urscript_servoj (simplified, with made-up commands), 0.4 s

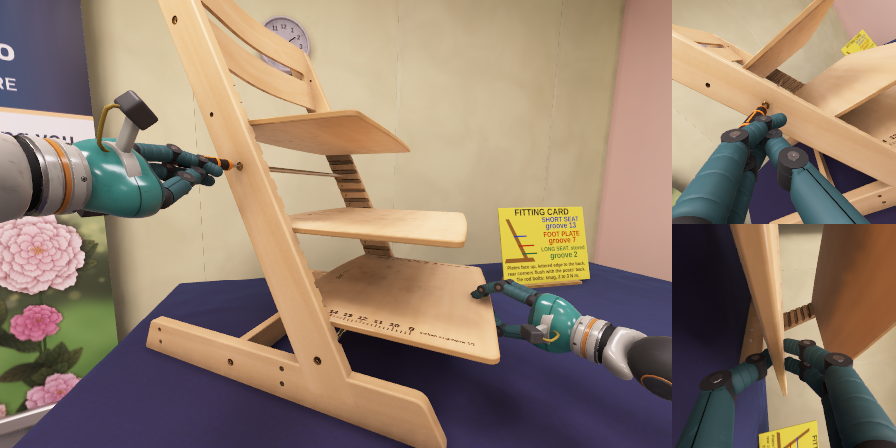R joints 47 52 -59 56 46 33 26, 685 -325 151, 89 45 2, -1 -2 100, 3, tips 0 -16 145, 12 5 145, -12 5 145. L joints 111 67 -124 122 147 58 11, 579 131 370, 90 -43 1, -32 -69 -65, 0, tips 0 -21 143, 12 -5 149, -12 -13 155. Torso joints 483. Base. Head -4 8. Camera 200 -8 361, 99 -7 -13, -7 -100 0
right: servoj([0.8191, 0.9122, -1.0295, 0.9820, 0.8049, 0.5709, 0.4591])
right: rq_move(248)
right: set_thumb([0.000, -0.016, 0.145])
right: set_index([0.012, 0.005, 0.145])
right: set_middle([-0.012, 0.005, 0.145])
left: servoj([1.9424, 1.1612, -2.1670, 2.1300, 2.5737, 1.0128, 0.1856])
left: rq_move(255)
left: set_thumb([0.000, -0.021, 0.143])
left: set_index([0.012, -0.005, 0.149])
left: set_middle([-0.012, -0.013, 0.155])
set_torso([0.483])
set_base([0.000, 0.000, 0.0000])
set_head([-0.0744, 0.1312])

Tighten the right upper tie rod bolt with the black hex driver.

right: servoj([0.8210, 0.9060, -1.0357, 0.9701, 0.8026, 0.5730, 0.4641])
right: rq_move(255)
right: set_thumb([0.000, 0.015, 0.127])
right: set_index([0.012, -0.018, 0.132])
right: set_middle([-0.012, -0.018, 0.132])
left: servoj([1.9095, 1.1694, -2.1788, 2.0722, 2.4488, 0.9930, 0.0506])
left: set_thumb([0.000, -0.034, 0.134])
left: set_index([0.012, -0.011, 0.150])
left: set_middle([-0.012, -0.004, 0.152])
set_torso([0.484])
set_base([0.000, 0.000, 0.0002])
